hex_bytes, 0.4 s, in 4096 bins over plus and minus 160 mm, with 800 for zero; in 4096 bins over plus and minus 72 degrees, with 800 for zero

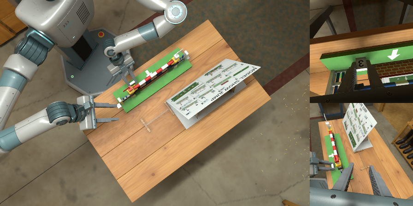R -168 1139 122, 64 77 9, 14 0 -99, 46. L -116 1419 316, 33 82 -46, 81 0 58, 29. Base. Camera 2292, 0 99 14, 100 -1 0

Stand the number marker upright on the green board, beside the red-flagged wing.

800800800800800800A4080D8008188038027FEFF6800800800
